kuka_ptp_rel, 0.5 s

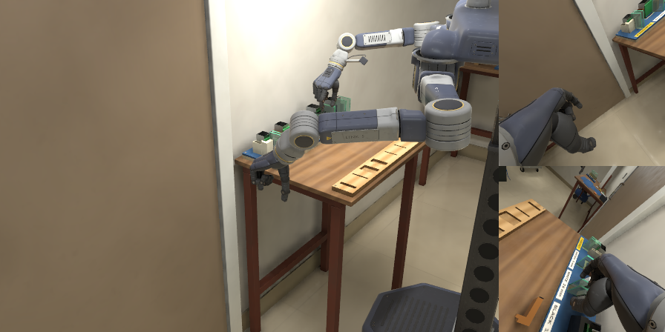R joints 52 78 -92 80 107 -60 -54, 520 -178 135, 1 0 -100, 28 96 1, 26, tips 15 18 124, 15 76 125, 6 43 74, -10 40 66, -22 40 59. L joints 103 89 -96 83 115 -55 -45, 390 538 180, 0 0 -100, -96 26 0, 43, tips 15 -7 125, 15 -86 125, 6 -43 74, -10 -40 66, -21 -39 59. Torso joints 643. Base. Camera -155 1599 880, 44 -77 -46, -88 -48 -3

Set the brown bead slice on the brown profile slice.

R: PTP_REL {A1 -0.54, A2 -1.48, A3 2.65, A4 -4.18, A5 4.11, A6 -12.53, A7 -22.34}
R: GRIP(26.7)
L: GRIP(43.5)
